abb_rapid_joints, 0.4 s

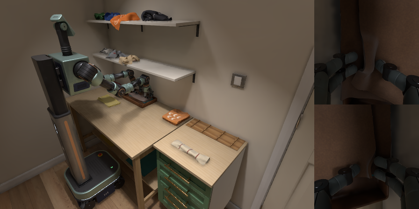R joints 41 -11 55 -2 -78 5, 689 -105 47, 30 14 -94, 95 0 31, 21, tips 0 -19 144, 12 20 146, -12 19 146. L joints 45 -14 48 -3 -77 7, 687 67 46, 26 -16 -95, -96 1 -27, 28, tips 0 22 145, 12 -22 146, -12 -23 146. Torso joints 712. Base. Camera -347 -1317 816, 60 64 -48, 72 -70 -3
T_ROB_R: MoveAbsJ [41.2,-10.9,54.9,-2.0,-77.7,4.7], vmax, fine, tool0;
T_ROB_R: g_MoveTo 21.5;
T_ROB_R: Set_thumb [0.0,-19.0,144.3];
T_ROB_R: Set_index [11.5,20.0,145.6];
T_ROB_R: Set_middle [-11.5,19.1,145.8];
T_ROB_L: MoveAbsJ [44.6,-14.0,48.2,-3.3,-76.8,7.1], vmax, fine, tool0;
T_ROB_L: g_MoveTo 27.5;
T_ROB_L: Set_thumb [0.0,22.1,144.5];
T_ROB_L: Set_index [11.5,-22.3,146.2];
T_ROB_L: Set_middle [-11.5,-22.7,145.9];
Set_torso [711.7];
Set_base [0.0,0.0,0.0];

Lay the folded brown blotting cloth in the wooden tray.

T_ROB_R: MoveAbsJ [42.5,-10.7,52.6,-1.7,-78.4,5.0], vmax, fine, tool0;
T_ROB_R: g_MoveTo 7.1;
T_ROB_R: Set_thumb [0.0,-10.8,142.0];
T_ROB_R: Set_index [11.5,12.6,144.1];
T_ROB_R: Set_middle [-11.5,11.6,144.2];
T_ROB_L: MoveAbsJ [45.3,-13.9,46.9,-3.0,-77.2,7.3], vmax, fine, tool0;
T_ROB_L: g_MoveTo 11.8;
T_ROB_L: Set_thumb [0.0,13.1,143.1];
T_ROB_L: Set_index [11.5,-15.2,144.4];
T_ROB_L: Set_middle [-11.5,-15.7,144.7];
